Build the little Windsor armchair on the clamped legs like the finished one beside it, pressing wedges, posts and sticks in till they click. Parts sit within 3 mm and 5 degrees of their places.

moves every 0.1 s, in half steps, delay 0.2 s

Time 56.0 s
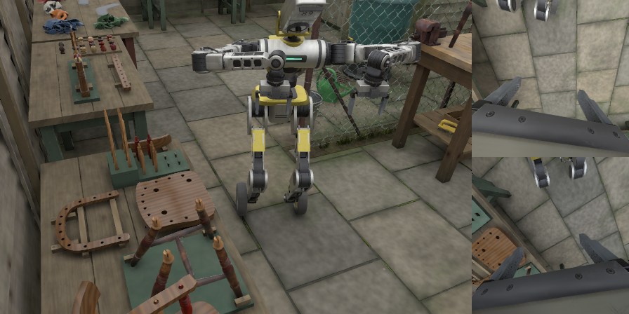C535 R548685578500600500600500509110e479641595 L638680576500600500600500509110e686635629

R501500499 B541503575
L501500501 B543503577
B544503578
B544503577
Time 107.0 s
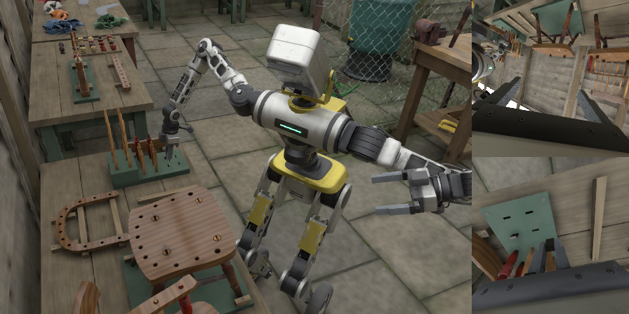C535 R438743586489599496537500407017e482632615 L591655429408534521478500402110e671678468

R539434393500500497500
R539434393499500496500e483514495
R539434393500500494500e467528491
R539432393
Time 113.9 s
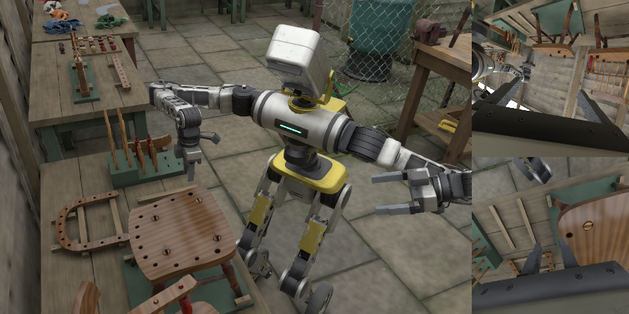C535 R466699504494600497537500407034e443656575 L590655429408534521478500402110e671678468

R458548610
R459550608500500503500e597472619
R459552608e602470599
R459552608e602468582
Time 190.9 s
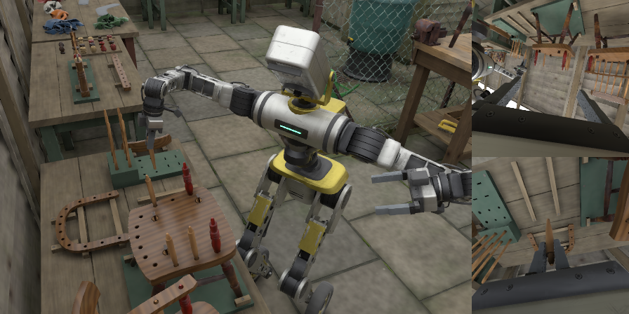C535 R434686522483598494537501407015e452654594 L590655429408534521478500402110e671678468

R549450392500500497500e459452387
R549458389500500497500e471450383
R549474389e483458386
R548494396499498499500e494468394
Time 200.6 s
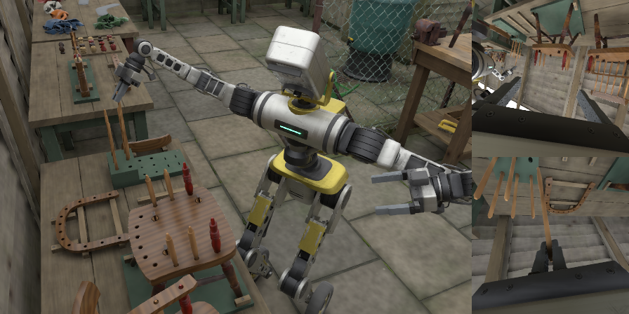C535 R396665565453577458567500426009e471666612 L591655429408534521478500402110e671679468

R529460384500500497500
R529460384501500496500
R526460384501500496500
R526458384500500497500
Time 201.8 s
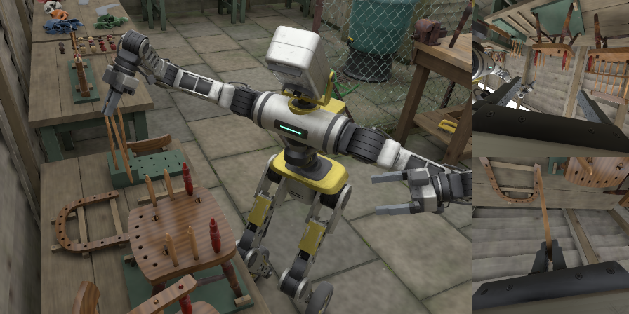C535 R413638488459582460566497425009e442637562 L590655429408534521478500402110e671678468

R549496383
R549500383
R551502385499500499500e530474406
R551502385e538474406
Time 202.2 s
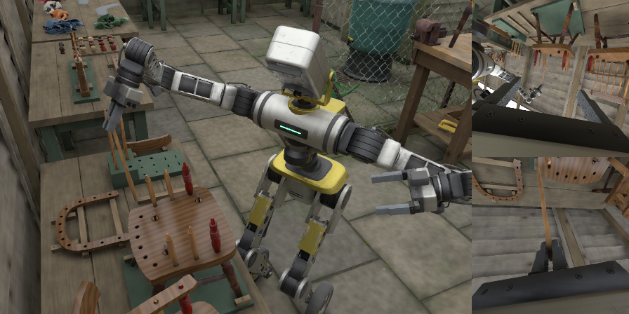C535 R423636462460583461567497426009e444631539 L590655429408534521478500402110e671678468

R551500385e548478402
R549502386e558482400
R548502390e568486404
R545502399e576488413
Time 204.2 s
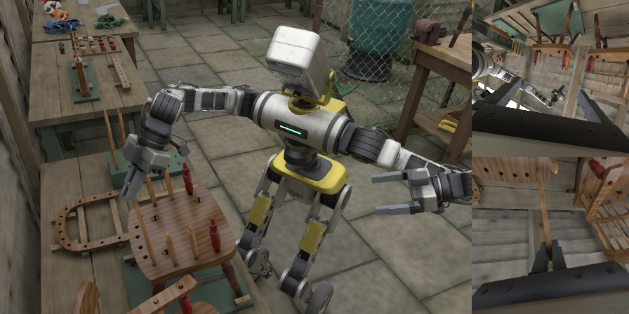C535 R444647414459582460567497426009e464630502 L590655429408534521478500402110e671678468

R503528500
R501532499
hold
R500514497
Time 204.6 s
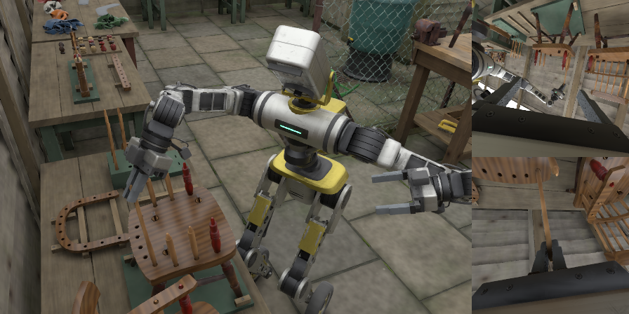C535 R444648414458581459567496425009e462631503 L591655429408534521478500402110e671678468

R497498497
R497494497
R500492500
hold
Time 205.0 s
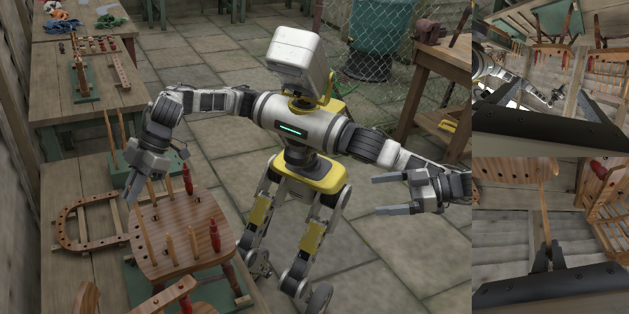C535 R443648414459582460566497425009e463631502 L590655429408534521478500402110e671679468

R501492501
R501500501
hold
hold
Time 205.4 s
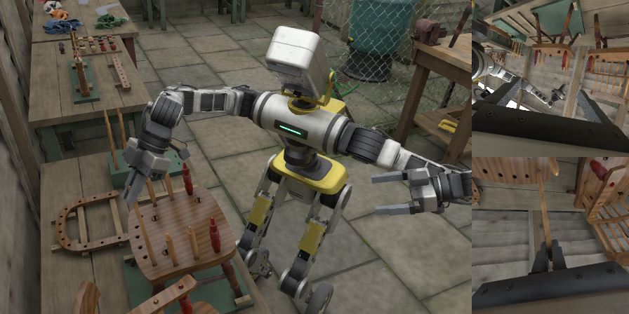C535 R443648414459582460567497425009e463631502 L590655429408534521478500402110e671678468

R500500500
R500500500500500500517
hold
hold
hold
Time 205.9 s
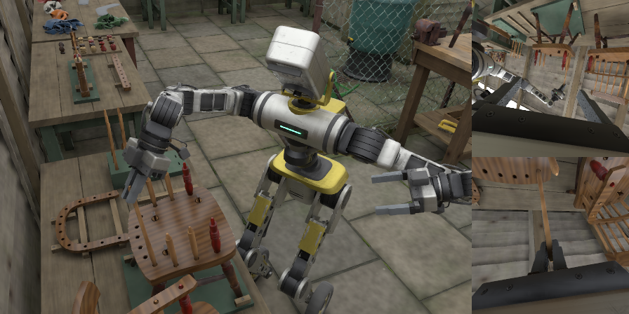C535 R443648414459582460566496425026e463631502 L590655429408534521478500402110e671678468

R501498501
R510478510
R520454522
R520440542
R512440562
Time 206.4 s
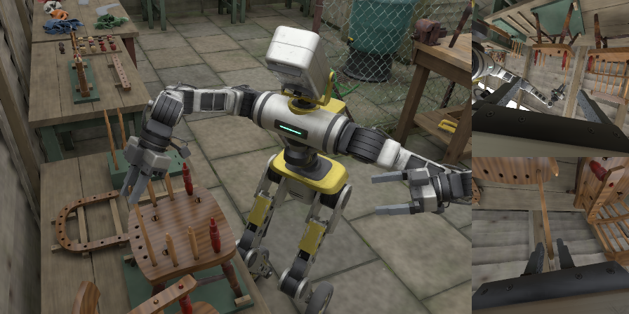C535 R445645415459582460566497425026e464628503 L590655429408534521478500402110e671678468

R490458588500502500500
R468482608e436500589
R452496618500504500500
R450498621501504501500
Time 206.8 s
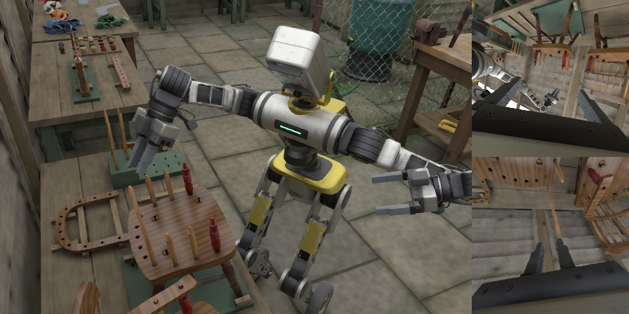C535 R446634431459582460566497425026e454626517 L591655429408534521478500402110e671679468

R452498621501502501500
R452498621501502501500
R451502620500504500500
R452504621500504500500e480526606
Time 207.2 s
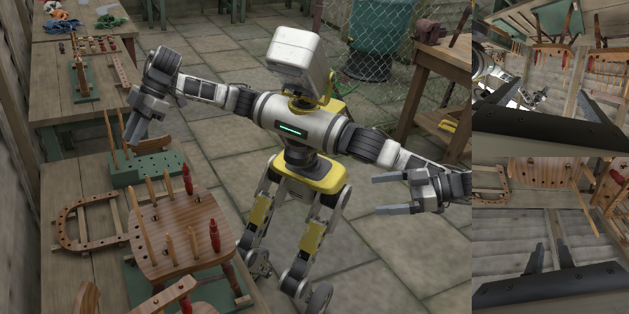C535 R436633458457581460565497424026e444630540 L591655429408534521478500402110e671679468

R452514621501504501500e489530609
R457524619501504501503e496542608
R459536617e506548609
R462546614501502501500
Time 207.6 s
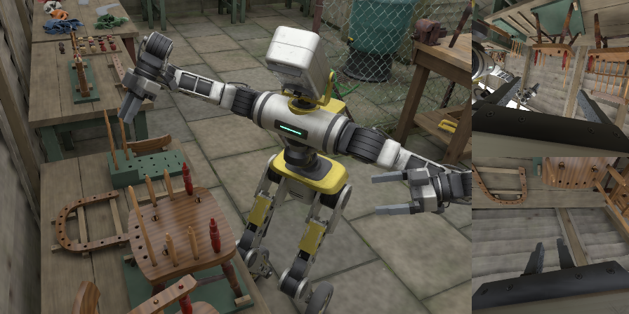C535 R426635485455580461562498422026e442638564 L591655429408534521478500402110e671679468

R464552612500504503500
R465554611500504503504
R465554611500504500500
R465554611500504500500
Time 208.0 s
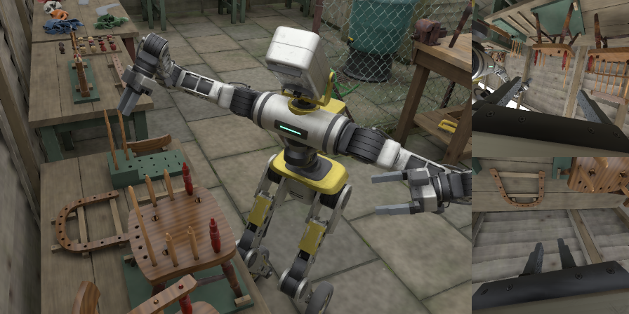C535 R419646510453579462561498421033e449650589 L591655429408534521478500402110e671679468

R465554611500504503500
R464554612500504503500e573546574
R464554612500504500500
R465554611499504501500
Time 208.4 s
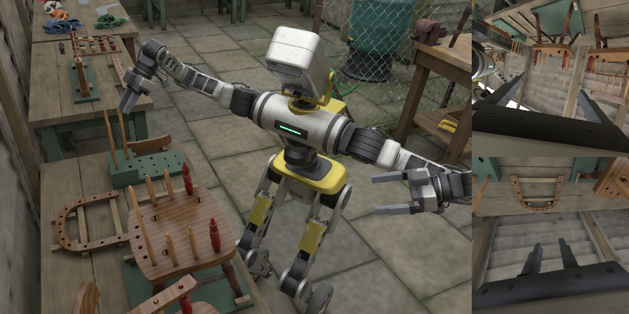C535 R412658535450579463559499419033e465661608 L591655429408534521478500402110e671679468

R466554612500504503500
R465554614501504501500e560532530
R465554611501504501500e554534522
R465554611500504503500e544528515
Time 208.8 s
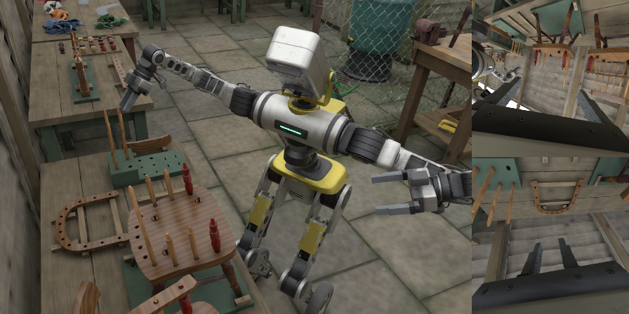C535 R404670560449578464557499418033e481669617 L591655429408534521478500402110e671679468

R466552607500504503500e537522511
R469550601500504503500e527518507
R476548580e517516503
R484546554500502500500
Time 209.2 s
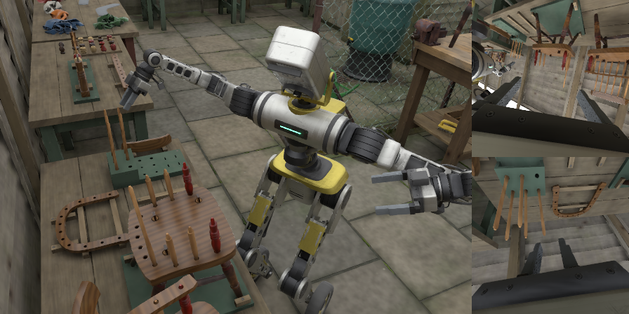C535 R397681584446577465554500416033e489674620 L591655429408534521478500402110e671678468

R491536527
R497524511501502501500
R500514503
R500508500
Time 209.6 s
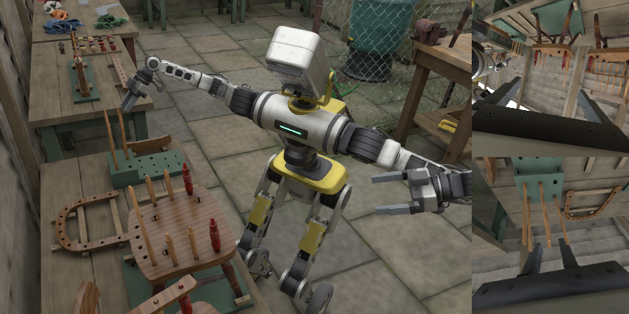C535 R395691595446577465553499415033e491676620 L590655429408534521478500402110e671679468

hold
hold
R489516492
R477532486
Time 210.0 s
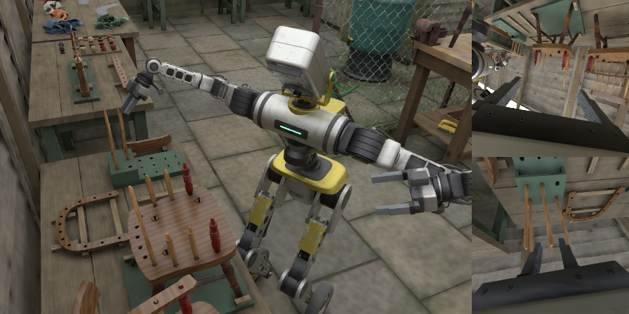C535 R395692595445576466553500415033e491677620 L590655429408534521478500402110e671679468

R473536482499500499500
R477532483
R484524488
R489516495
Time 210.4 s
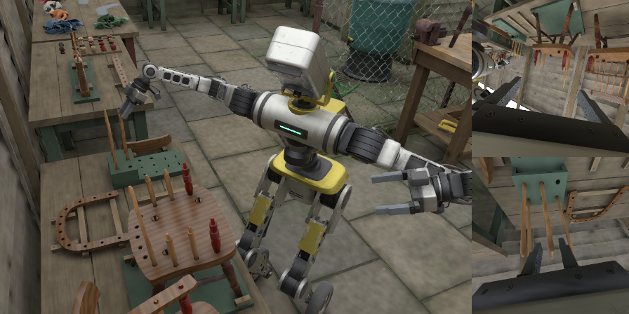C535 R390698592446577465553499415033e488677618 L590655429408534521478500402110e671679468

R493508496
hold
R499500499
R500500500500500500467
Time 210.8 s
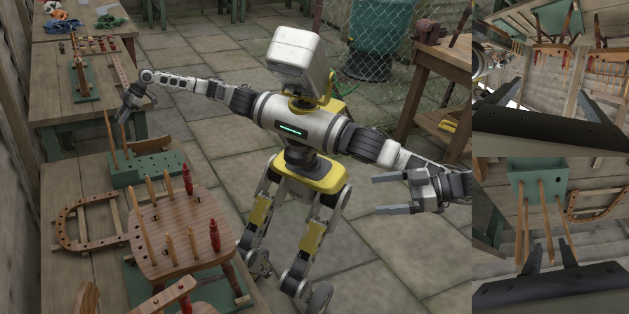C535 R388702590446577465553499415033e487677618 L590655429408534521478500402110e671679468

hold
hold
R500500500
hold
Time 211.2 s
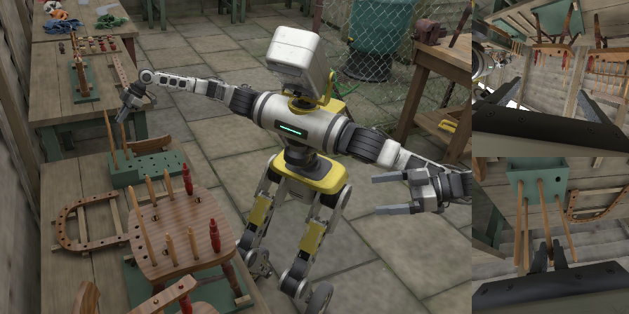C535 R388702590446577465553499415009e487677618 L590655429408534521478500402110e671679468

hold
R500472500
R500440500e486488497
R501408499e476476496
R501386496e467466493
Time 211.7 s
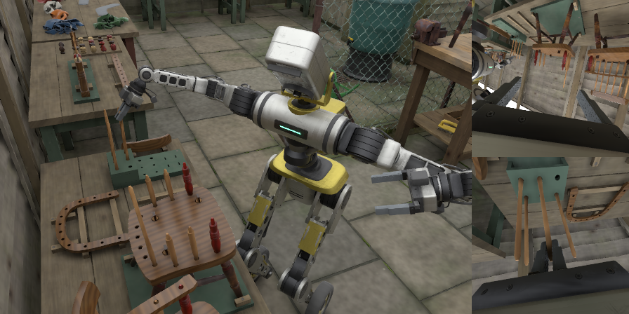C535 R388695590446577466553499415009e485676618 L590655429408534521478500402110e671679468

R505380480e460462489
R508390457
R516416423501500499500
R522442396503500497500
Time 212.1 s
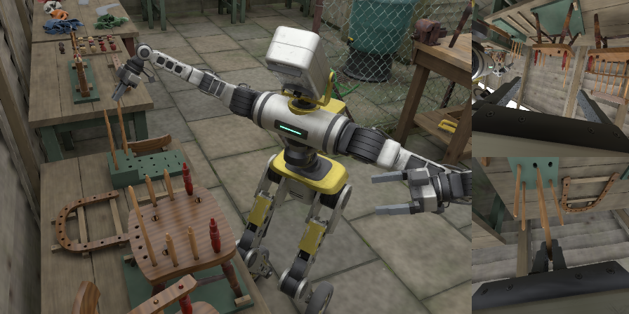C535 R389670586446577466553499415009e477668616 L590655429408534521478500402110e671679468

R525456382
R525462379500500497500
R525464379501500496500
R526464381
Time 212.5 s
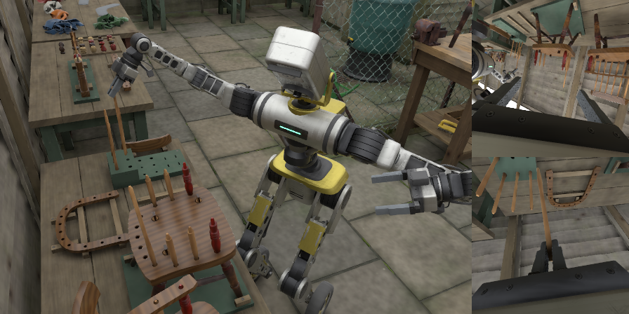C535 R393659561447578467553500415009e468662611 L591655429408534521478500402110e671679467

R528464379500498497500
R526464381500500497500
R525464379501500496500
R525464379
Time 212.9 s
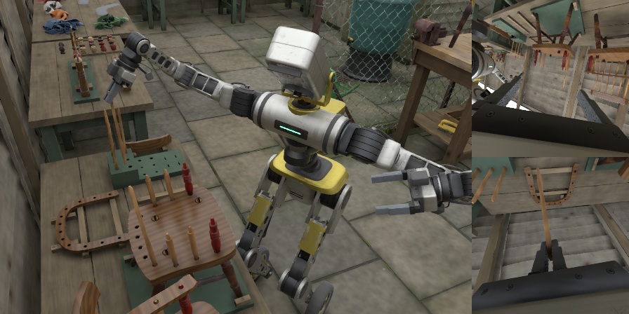C535 R399651534449580468553499415009e455655598 L590655429408534521478500402110e671679468

R526464381500500497500e456458407
R526464381500500497500e466452406
R528464379500500497500
R531468379501500499500
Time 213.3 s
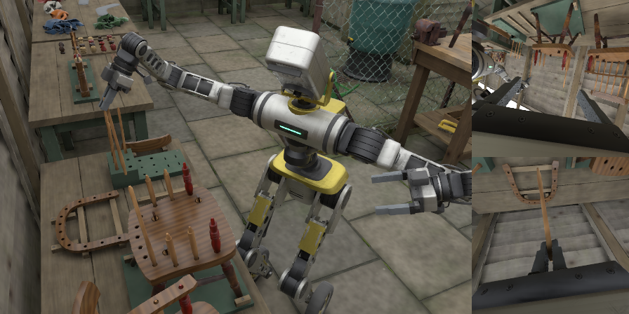C535 R404643508452582469553499415009e444645577 L590655429408534521478500402110e671678468

R533474379501500499500
R538480378
R543488381
R548494382500498500500
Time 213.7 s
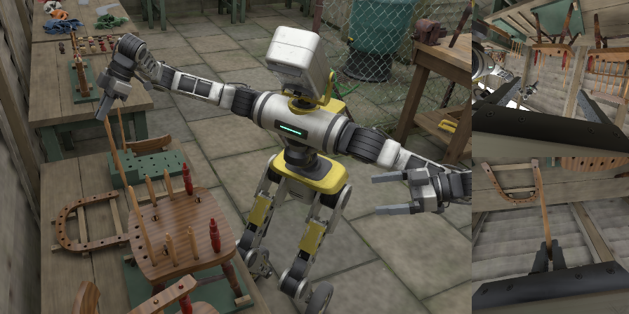C535 R410637480453583470552499415009e441637553 L590655429408534521478500402110e671679468

R549500383e525474405
R551502382e534474405
R551500382e544478400
R552502383e555480400
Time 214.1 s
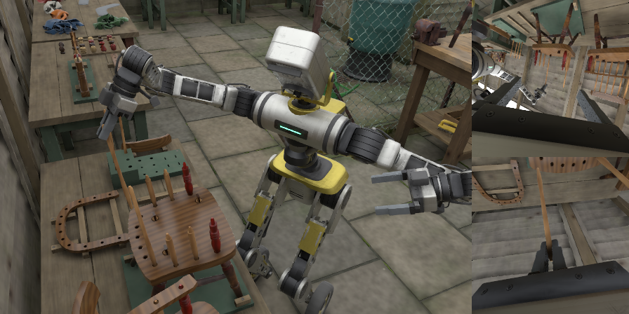C535 R420636454453583470553499415009e446631531 L590655429408534521478500402110e671679468

R549502389
R545502396
R537508416
R527514440
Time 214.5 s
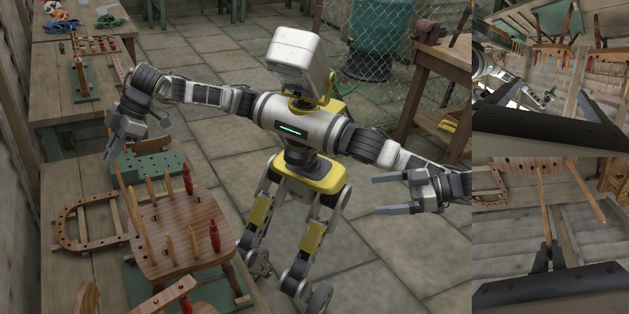C535 R431637429453583470553499415009e460627508 L590655429408534521478500402110e671679468

R514516469
R505516489
R503512497
R500508500
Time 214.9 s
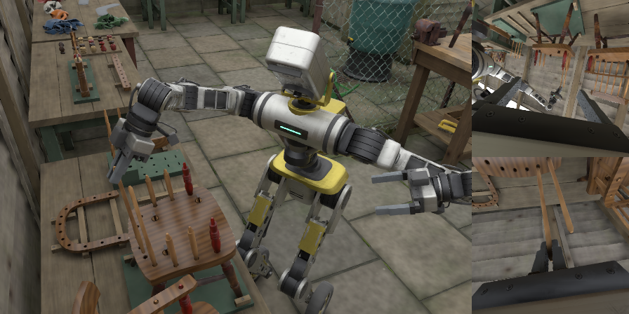C535 R434640420453583469553499415009e466628501 L590655429408534521478500402110e671679467

hold
hold
hold
R503508503499500499500
R504518504
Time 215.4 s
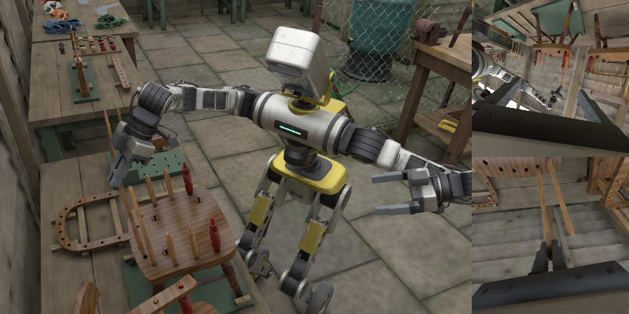C535 R434642420453583469553499415009e466628501 L590655429408534521478500402110e671679468

R503526503
R501528501
R503528500
R503526503
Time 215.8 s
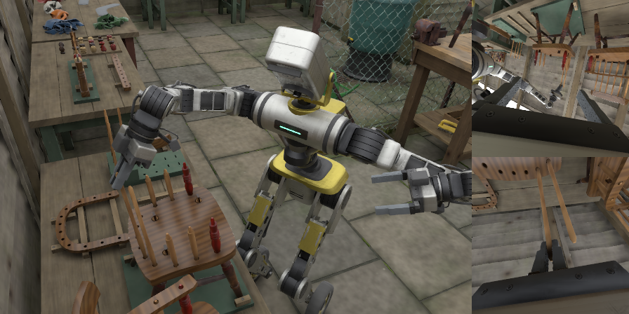C535 R435646421453583469553498415009e462632503 L590655429408534521478500402110e671679468

R503524503
R503526500
R503532500e492508506
hold
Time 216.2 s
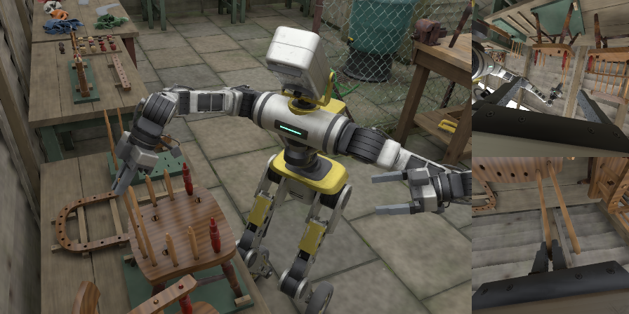C535 R435649421453582468553497415009e460633504 L591655429408534521478500402110e671679468

R500514500
R500496500
R500492500
hold
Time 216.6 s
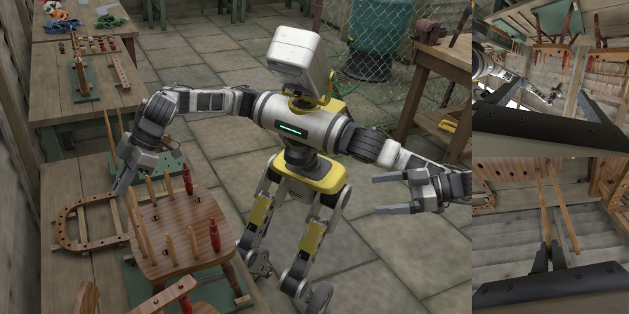C535 R435649421453582468553498415009e461632505 L591655429408534521478500402110e671679468

hold
hold
R501500501
hold
R500498500
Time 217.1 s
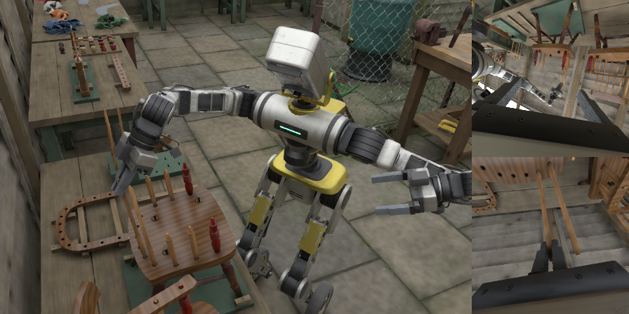C535 R435649421453583469553498415009e461632504 L590655429408534521478500402110e671679468

hold
R500500500
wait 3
R500500500500500500517
hold
